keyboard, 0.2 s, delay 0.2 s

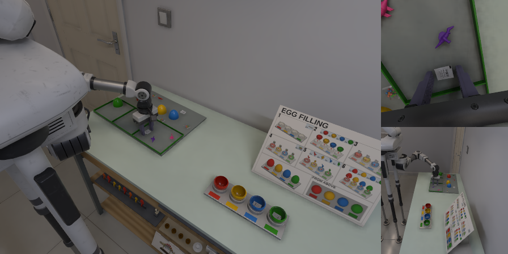R -178 740 827, -1 100 0, -68 0 -73, 41. Base. Camera 761, 3 65 76, 100 -5 0

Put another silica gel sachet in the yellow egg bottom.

> r4 x15
